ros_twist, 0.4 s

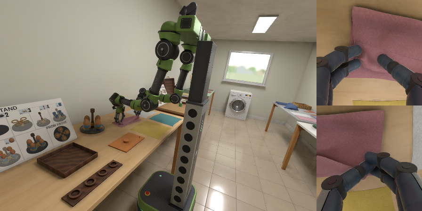R 481 -100 870, 0 0 -100, -11 -99 0, 0, tips 0 0 144, 12 2 146, -12 5 147. L 516 120 851, 0 0 -100, -2 -100 0, 22, tips 0 20 145, 12 -19 147, -12 -19 147. Base. Camera -323 1123 1381, 41 -87 -26, -89 -45 11

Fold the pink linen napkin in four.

right_twist: {linear: {x: 0.000, y: 0.000, z: 0.000}, angular: {x: 0.00, y: 0.00, z: 0.00}}
right_gripper: {position: 0.000}
right_thumb: {thumb_x: 0.000, thumb_y: 0.000, thumb_z: 0.000}
right_index: {index_x: 0.000, index_y: 0.000, index_z: 0.000}
right_middle: {middle_x: 0.000, middle_y: 0.000, middle_z: 0.000}
left_twist: {linear: {x: -0.001, y: -0.010, z: -0.025}, angular: {x: 0.00, y: 0.00, z: -0.20}}
left_gripper: {position: 0.023}
left_thumb: {thumb_x: 0.000, thumb_y: 0.000, thumb_z: 0.000}
left_index: {index_x: 0.000, index_y: 0.000, index_z: 0.000}
left_middle: {middle_x: 0.000, middle_y: 0.000, middle_z: 0.000}
cmd_vel: {linear: {x: 0.000, y: 0.000}, angular: {z: 0.000}}
